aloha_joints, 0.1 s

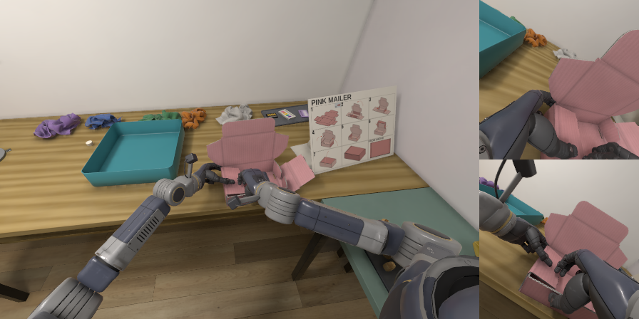R joints 54 54 -100 113 6 -61 72, 517 -104 70, 32 17 -93, 94 1 33, 39, tips 14 19 124, 23 73 125, 6 73 125, -10 41 65, -21 40 59. L joints 25 41 -65 75 48 -33 70, 603 -56 58, 6 -90 -44, -96 -17 21, 82, tips 19 2 125, 23 -94 125, 6 -96 125, -10 -41 64, -21 -40 58. Torso joints 536. Base. Head -10 43. Camera 114 -15 602, 71 -13 -69, -18 -98 0
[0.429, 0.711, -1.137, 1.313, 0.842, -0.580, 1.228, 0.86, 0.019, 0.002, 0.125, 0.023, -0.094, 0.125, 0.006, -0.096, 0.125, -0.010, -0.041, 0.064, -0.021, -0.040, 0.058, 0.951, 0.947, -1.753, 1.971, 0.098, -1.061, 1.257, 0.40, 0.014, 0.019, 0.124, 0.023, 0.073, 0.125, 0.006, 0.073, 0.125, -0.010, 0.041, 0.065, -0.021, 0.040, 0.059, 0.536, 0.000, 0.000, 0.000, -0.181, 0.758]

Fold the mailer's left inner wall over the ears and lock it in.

[0.439, 0.728, -1.152, 1.294, 0.935, -0.577, 1.163, 0.70, 0.015, -0.001, 0.125, 0.023, -0.093, 0.125, 0.006, -0.093, 0.126, -0.010, -0.041, 0.064, -0.021, -0.040, 0.058, 0.918, 0.928, -1.743, 1.928, 0.092, -1.044, 1.261, 0.39, 0.015, 0.021, 0.124, 0.023, 0.073, 0.125, 0.006, 0.072, 0.125, -0.010, 0.041, 0.065, -0.021, 0.040, 0.059, 0.536, 0.000, 0.000, 0.000, -0.182, 0.758]
